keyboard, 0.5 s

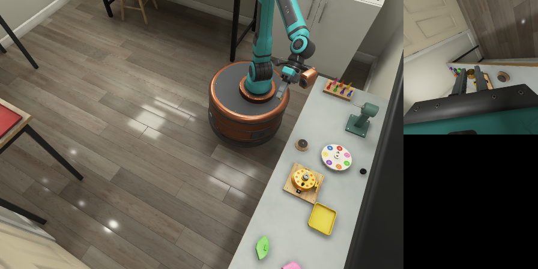R 322 956 790, -40 65 -64, 50 74 44, 19. Base. Camera 1952, -3 85 52, 100 3 0

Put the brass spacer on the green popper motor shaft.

> s1 x19 B 0 18 0.8
